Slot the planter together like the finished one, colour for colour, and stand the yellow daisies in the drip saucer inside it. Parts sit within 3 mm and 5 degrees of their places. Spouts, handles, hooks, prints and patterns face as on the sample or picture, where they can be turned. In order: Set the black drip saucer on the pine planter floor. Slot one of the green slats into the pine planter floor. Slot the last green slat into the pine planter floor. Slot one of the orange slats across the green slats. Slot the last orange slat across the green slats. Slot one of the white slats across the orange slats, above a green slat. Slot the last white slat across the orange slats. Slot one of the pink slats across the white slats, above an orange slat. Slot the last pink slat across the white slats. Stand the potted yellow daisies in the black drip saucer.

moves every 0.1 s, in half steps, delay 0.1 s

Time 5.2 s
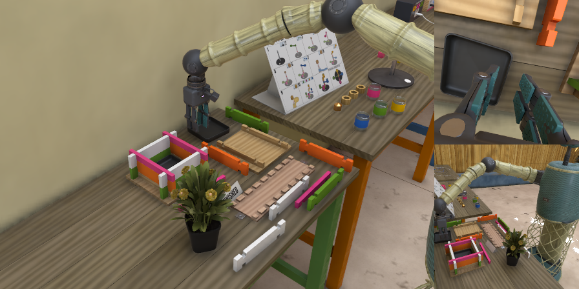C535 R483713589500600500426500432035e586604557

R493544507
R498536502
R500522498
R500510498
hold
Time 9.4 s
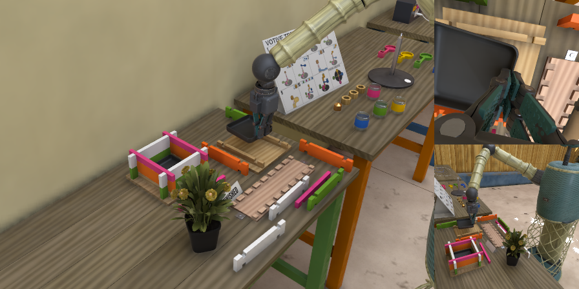C535 R538706564499600500570501428002e635579579

R513522493
R504518496
R500510498
hold
R500498500500498502500
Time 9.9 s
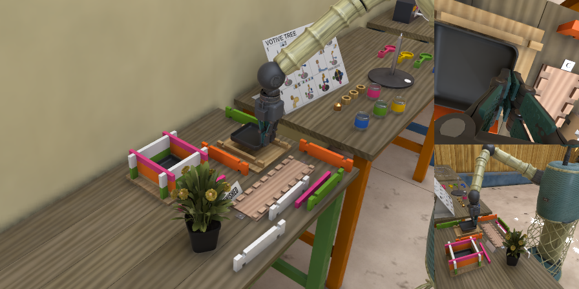C535 R542711562500600500576500435002e635581580

hold
R500498498500500500500
R498500498
R498506498
R498512496502502500500
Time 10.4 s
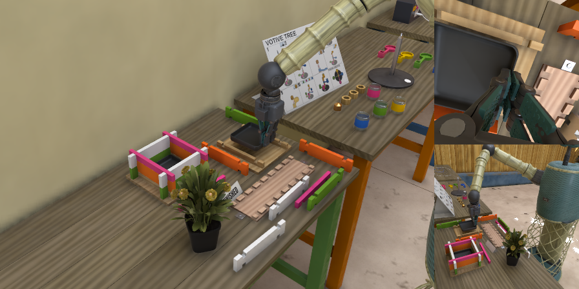C535 R542711562500600500576500435002e636581580

R498520498e492510501
R498526498
R498530498500506500500
R496528496500510500500
R498520496500508500500
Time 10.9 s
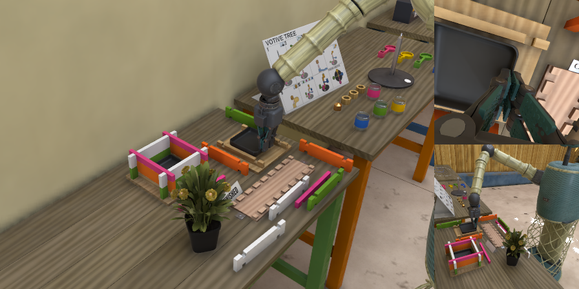C535 R541717562500600501575501433002e632584580

R498510498
hold
hold
R500500500500500500520
hold
